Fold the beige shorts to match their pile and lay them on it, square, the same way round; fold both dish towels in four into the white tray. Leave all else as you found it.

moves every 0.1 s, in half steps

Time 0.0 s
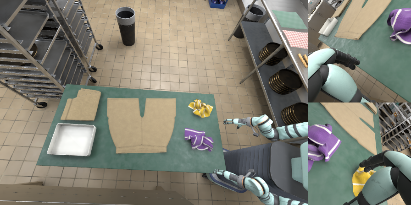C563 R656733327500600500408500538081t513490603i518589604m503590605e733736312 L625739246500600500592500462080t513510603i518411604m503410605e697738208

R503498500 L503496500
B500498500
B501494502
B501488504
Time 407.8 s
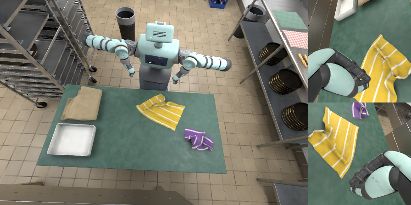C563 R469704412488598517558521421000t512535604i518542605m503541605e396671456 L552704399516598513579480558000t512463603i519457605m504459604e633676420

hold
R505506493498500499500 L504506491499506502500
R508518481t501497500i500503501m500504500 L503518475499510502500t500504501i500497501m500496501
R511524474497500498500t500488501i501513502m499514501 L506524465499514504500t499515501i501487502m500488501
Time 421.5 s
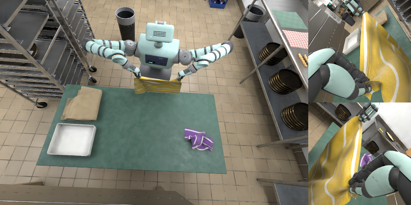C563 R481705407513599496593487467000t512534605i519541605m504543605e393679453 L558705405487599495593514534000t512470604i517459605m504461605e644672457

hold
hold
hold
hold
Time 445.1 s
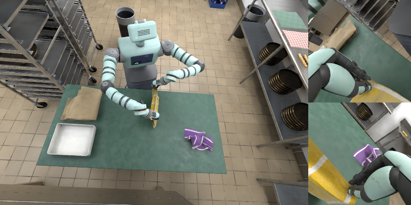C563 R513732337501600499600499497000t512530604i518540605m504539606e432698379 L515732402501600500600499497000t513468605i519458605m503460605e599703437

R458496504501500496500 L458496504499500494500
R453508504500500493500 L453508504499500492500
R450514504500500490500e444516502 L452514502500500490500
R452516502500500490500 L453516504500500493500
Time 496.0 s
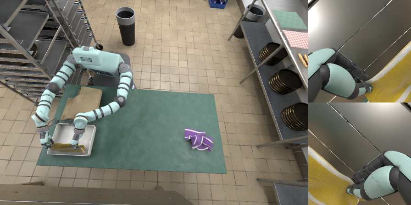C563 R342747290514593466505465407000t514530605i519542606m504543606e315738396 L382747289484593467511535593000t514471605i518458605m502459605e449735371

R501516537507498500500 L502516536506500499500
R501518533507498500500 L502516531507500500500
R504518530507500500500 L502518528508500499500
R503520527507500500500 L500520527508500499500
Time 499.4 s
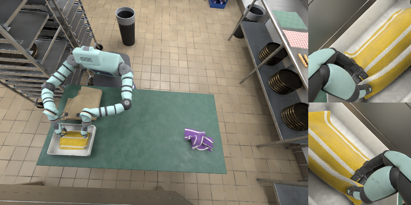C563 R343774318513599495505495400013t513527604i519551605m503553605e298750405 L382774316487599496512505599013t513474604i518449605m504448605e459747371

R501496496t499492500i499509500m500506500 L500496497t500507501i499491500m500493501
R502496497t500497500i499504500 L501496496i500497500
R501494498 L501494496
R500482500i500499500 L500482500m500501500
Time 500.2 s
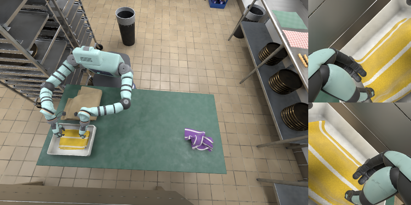C563 R343766317513599495505495400023t513522604i518557605m503557605e300746404 L382766315488599496512505599022t513478605i518443605m504444606e457743371

R499456504502500501500 L504454505
R500454507504500501500 L503454507504502501500
R501452508507500500500 L503452510507502500500
R502452514509500501500 L504454515508500499500
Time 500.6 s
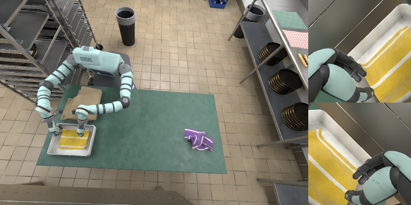C563 R342757317513599498505498400023t513522604i518556605m503557605e301740402 L383757316487599499513502599022t513478605i518443605m504444606e456737371

R502454518509500501500 L504454518508500499500
R501454523509500501500 L505454521508500499500
R501456526509500501500 L504454525510500500500
R503458527509500501500 L505456528510500500500
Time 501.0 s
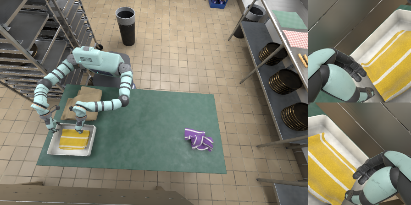C563 R343748322512599505505505400023t513522604i518556605m503557605e302734402 L384748321488599506513495599022t513478605i518443605m504444606e455731371

R504460530509500501500 L506460529508500499500
R502462531508500499500 L505464531508500499500
R501464530508500499500 L505464531508500499500
R502468528507500500500 L505468528506500499500
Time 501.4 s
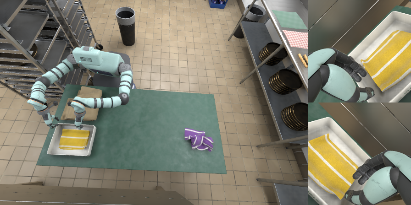C563 R343740328512599512505511401023t513522604i518556605m503557605e302728403 L384740327489599513512489599022t513478605i518443605m504444606e456725372

R503472527506500502500 L506474526506500499500
R502482518 L504482518
hold
hold
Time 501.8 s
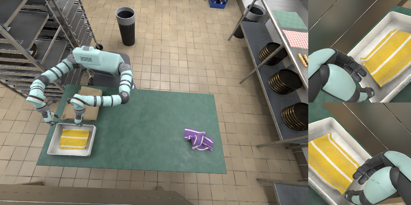C563 R343737332511598514505514401023t513522604i518556605m503557605e301725404 L385737330489598515512486598022t513478605i518443605m504444606e456722373

hold
R502494504 L500494503e499498502
R503478507e507480505 L501480506e501470508
R501458508497500500500e511456513 L501458508497500500500e503444520
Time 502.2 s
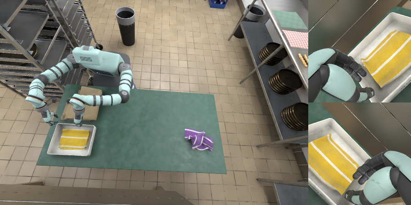C563 R343734332511598514505514401023t513522604i518556605m503557605e301723404 L385735330489598515512486598022t513478605i518443605m504444606e457718373

R503444510e516442516 L503444510e499432526
R503448507e522444513 L504446508e494438525
R500462500e524456507 L502462501e490452520
R499480494503500500500e521470505 L499480494e488466516
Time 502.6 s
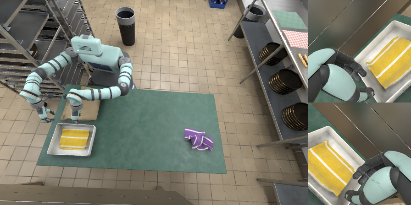C563 R343723333511598513505513401023t513522604i518556605m503557605e304710408 L385724331489598514512487598022t513478605i518443605m504444606e457703379

R500500493 L499500492503500500500e487488505
R501506496
R500500500
hold
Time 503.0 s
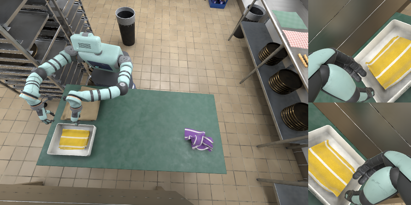C563 R343725331511598515505514401023t513522604i518556605m503557605e306709408 L385725330490598516512486598022t513478605i518443605m504444606e456702380

hold
hold
B500502500
B499507500
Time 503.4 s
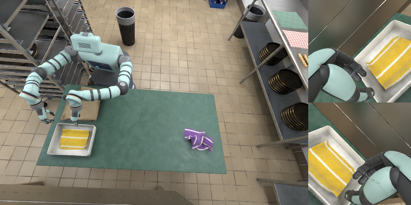C563 R343725331511598514505514401023t513522604i518556605m503557605e306709409 L385724330490598515512486598022t513478605i518443605m504444606e456702380

B498514501
B498520502
L510496503 B498525502
B497531502
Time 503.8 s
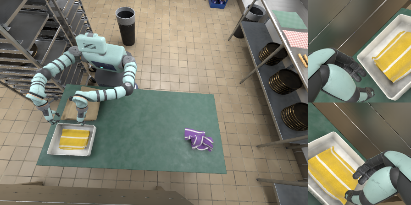C563 R354724330511598514506514401023t513522604i518556605m503557605e315709407 L396725329489598515512486598022t513478605i518443605m504444606e465702380

B496537502
B495542503
B495547504
B494551504
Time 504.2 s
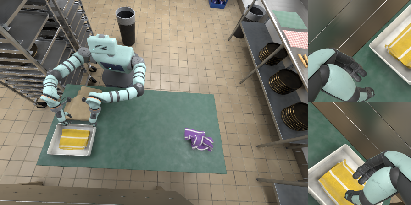C563 R375724328511598514507514401023t513522604i518556605m503557605e334709405 L417724328489598515511486598022t513478605i518443605m504444606e485702379

B494555504
B494559504
B493562504
B492565505
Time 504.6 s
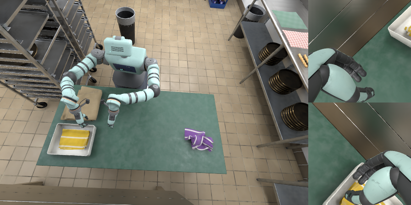C563 R404725326511598515508514401023t513522604i518556605m503557605e361709403 L445725326489598515510486599022t513478605i518443605m504444606e512702378

B492568505
B493569505
B493570505
B492572505
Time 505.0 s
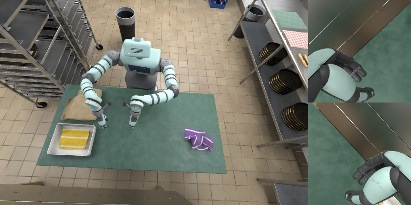C563 R437725324510598515510514401023t513522604i518556605m503557605e393709400 L479725324489598515508486599022t513478605i518443605m504444606e544702377

B492572505
B492571505
B492570505
B492569505
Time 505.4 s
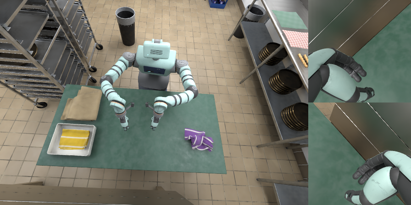C563 R472724322510598515511514402023t513522604i518556605m503557605e426709397 L514724324489598515507486599022t513478605i518443605m504444606e578702377

B493568505
B493566505
B493563505
B493559504
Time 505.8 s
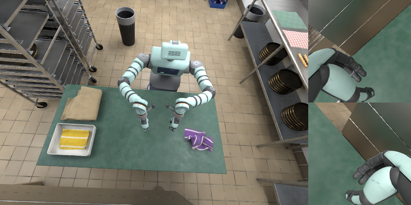C563 R504724321510598515513514402023t513522604i518556605m503557605e457709395 L546725323488598514505486599022t513478605i518443605m504444606e609702378

B494555504
B494551504
B495547503
B496542503
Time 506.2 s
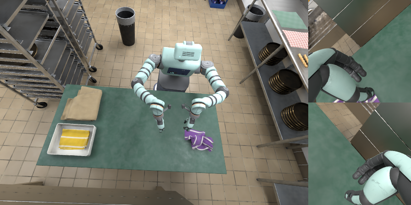C563 R528724321510598515514514402023t513522604i518556605m503557605e481709394 L569724323488598514504486599022t513478605i518443605m504444606e633702378

B496537503
B496531502
B497526502
B498520502
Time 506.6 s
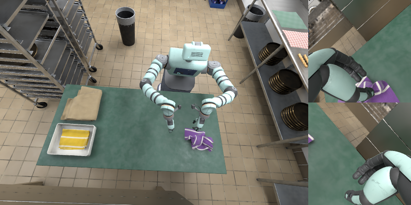C563 R542724320509598515514514402023t513522604i518556605m503557605e496709394 L584724323488598514503486599022t513478605i518443605m504444606e648702379

B499514501
B499508500
hold
hold
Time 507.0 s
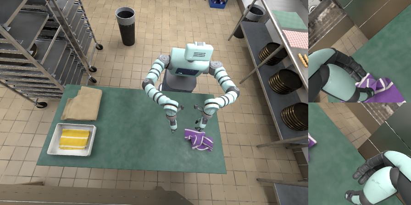C563 R545725320509598515514514402023t513522604i518556605m503557605e500709394 L587725323488598514503486599022t513478605i518443605m504444606e653702379

hold
hold
hold
R504504508t500498500i500502500m500502500 L509504504493500500500t500501500i500499500m500499500
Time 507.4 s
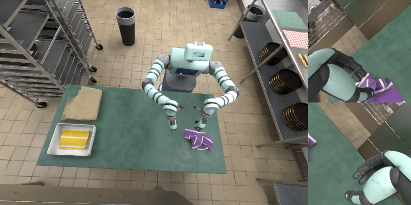C563 R545724320510598515514514402023t513522604i518556605m503557605e500709394 L586725323488598514503486599022t513478605i518443605m504444606e653702379

R506514512497502500500t500493500i500507500m500507500 L513512506487500498500t500507500i500493500m500493500
R507518515497504500500 L516518509484500498500t500509500i500491500m500491500
R507520517497506500500 L519520508481498499500
R509524519497506500500 L520522510477498498500
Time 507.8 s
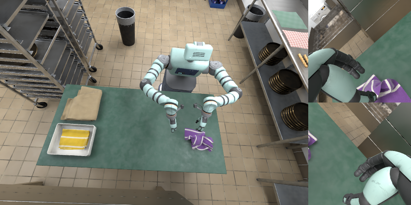C563 R546730323510599513511512401035t513515604i518563605m503564605e497711395 L590729324490599499502501600038t513486605i518435605m504435606e660704380

R509526519497506500500 L523526509475500497500
R510528520494506501500 L525530510474500499500
R510532520494506501500 L525530510472498497500
R511532523497506500500 L526532509471498496500
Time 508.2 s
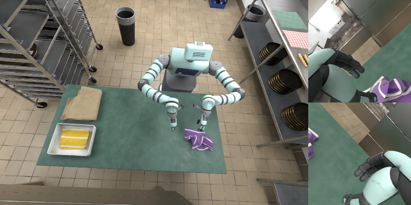C563 R548737327510599509506508401036t513515604i518563605m503564605e493715396 L596736325492597478502522598039t513487605i518434605m504435606e669709381

R511534523497506500500 L527534510471498496500
R511534523496506502500 L527534510470498498500
R511534523494508501500 L527534510470498498500
R512532521496508499500 L526534511471498496500
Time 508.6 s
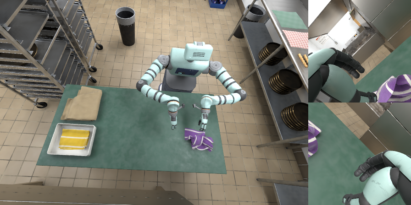C563 R551745331509599504501504400036t513515604i518563605m503564605e490719398 L602744326494590456501544590039t513487605i518434605m504434606e677717383

R510532520497506500500 L525534510472500497500
R510530520496506502500 L524532507472500497500
R510528520497506500500 L521528508475498497500
R507524517497504500500 L520526507477498498500
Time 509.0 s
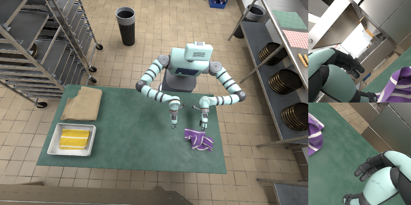C563 R553752335509600502496502400036t513515604i518563605m503564605e488722398 L606751327496581441502559581039t513487605i518434605m504434606e683724386

R506522516497504500500 L517524507480498498500
R507520515497504500500 L517520507482498497500
R506514512497504500500 L514516505484500498500e507514505
R504506508 L507508505
